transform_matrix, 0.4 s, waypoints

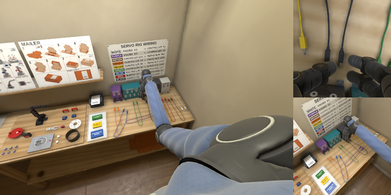R 855 -530 71, 0 0 -100, 25 97 0, 17, tips 0 -21 176, 15 19 178, -15 19 178. Base. Head -34 45. Camera 125 -52 943, 59 -39 -71, -55 -83 0
matrix: -0.968 0.252 0.003 0.855 0.252 0.968 0.000 -0.530 -0.003 0.001 -1.000 0.071; gripper: 0.017; thumb: 0.000 -0.021 0.176; index: 0.015 0.019 0.178; middle: -0.015 0.019 0.178
base: 0.000 0.000 0.000
head: -0.586 0.784

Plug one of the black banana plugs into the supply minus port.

matrix: -0.970 0.242 0.002 0.853 0.242 0.970 0.001 -0.529 -0.002 0.001 -1.000 0.019
head: -0.584 0.784
